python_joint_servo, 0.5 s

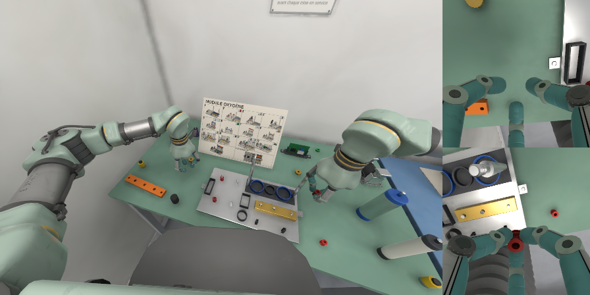R joints 105 65 -102 137 -118 105 5, 341 -282 1070, 0 -1 -100, -84 -54 0, 12, tips 0 -13 147, 12 6 146, -13 8 146. L joints 77 37 -84 104 -137 111 -52, 489 174 979, 0 0 -100, 15 -99 0, 26, tips 0 21 146, 19 -11 146, -18 -10 146. Torso joints 457. Base. Camera 106 4 1494, 70 4 -72, 5 -100 0
right.servo_j([1.826, 1.126, -1.777, 2.383, -2.059, 1.833, 0.092])
right.gripper.move(0.012)
right.move_thumb(0.000, -0.013, 0.147)
right.move_index(0.012, 0.006, 0.146)
right.move_middle(-0.013, 0.008, 0.146)
left.servo_j([1.350, 0.652, -1.459, 1.809, -2.383, 1.938, -0.905])
left.gripper.move(0.026)
left.move_thumb(0.000, 0.021, 0.146)
left.move_index(0.019, -0.011, 0.146)
left.move_middle(-0.018, -0.010, 0.146)
torso.move(0.457)
base.move(0.000, 0.000, 0.000)

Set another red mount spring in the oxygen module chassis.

right.servo_j([1.720, 0.708, -1.727, 2.384, -2.075, 1.744, 0.308])
right.gripper.move(0.000)
right.move_thumb(0.000, 0.000, 0.140)
right.move_index(-0.003, -0.004, 0.136)
right.move_middle(0.002, -0.002, 0.137)
left.servo_j([1.351, 0.652, -1.460, 1.811, -2.384, 1.940, -0.903])
left.move_thumb(0.000, 0.020, 0.146)
left.move_middle(-0.017, -0.010, 0.146)
